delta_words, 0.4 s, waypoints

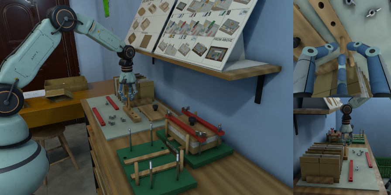R -115 400 1093, -1 100 -1, -80 0 60, 24, tips 0 -20 147, 18 10 147, -17 9 146. Base. Camera 513, -1 35 94, 100 4 0

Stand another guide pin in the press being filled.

R down 22 away 1 tipaway 0 close 1t500501500i500500500m500500500 B500500500
